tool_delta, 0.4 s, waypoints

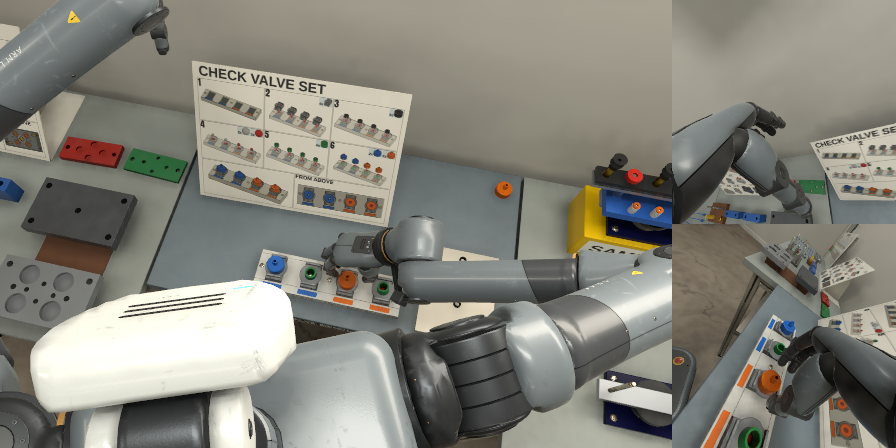R 28 955 337, 0 100 -1, -95 0 31, 44, tips 17 16 124, 26 77 124, 6 77 124, -13 41 67. L -243 527 563, 0 100 0, 21 0 -98, 96, tips 17 13 122, 29 -106 123, 6 -107 125, -18 -107 121. Camera 1032, 0 91 42, 100 0 0

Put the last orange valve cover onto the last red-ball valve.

R401420497500499549501t500499499i500500500m500501500r500500500 L500500500
